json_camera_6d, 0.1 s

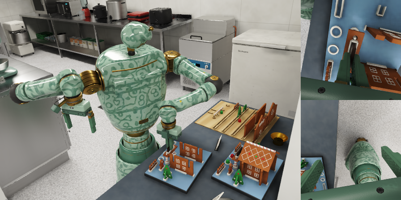R -284 113 1018, 9 88 46, -92 -11 37, 110. L 96 227 1204, 9 88 47, 83 20 -53, 5. Base. Camera 871, -9 -88 -47
{"right": {"position": [-0.284, 0.113, 1.018], "rotation": [-0.379, 0.460, -0.803, -0.921, -0.106, 0.374], "gripper": 0.110}, "left": {"position": [0.096, 0.227, 1.204], "rotation": [0.557, -0.431, 0.710, 0.826, 0.200, -0.527], "gripper": 0.005}, "base": [0.000, 0.000, 0.000]}

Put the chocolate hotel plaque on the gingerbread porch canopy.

{"right": {"position": [-0.284, 0.113, 1.018], "rotation": [-0.379, 0.460, -0.803, -0.921, -0.106, 0.374], "gripper": 0.110}, "left": {"position": [0.096, 0.227, 1.205], "rotation": [0.558, -0.431, 0.709, 0.825, 0.201, -0.527], "gripper": 0.020}, "base": [0.000, 0.000, 0.000]}
